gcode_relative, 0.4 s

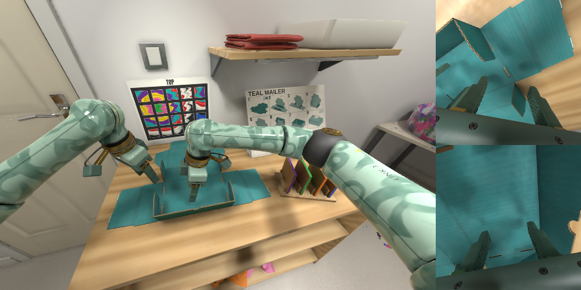R 529 -15 46, 0 23 -97, -100 4 1, 60. L 573 112 103, 7 -19 -98, 72 69 -8, 64. Base. Head -15 36. Camera 217 -21 445, 78 -21 -59, -26 -97 0

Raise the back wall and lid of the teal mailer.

T1 G91 G1 X0.4 Y0.6 Z-28.7 A0.0 B-0.2 C0.2 S60.6
T2 G91 G1 X55.1 Y-11.7 Z-3.0 A2.3 B-1.4 C16.1 S6.2
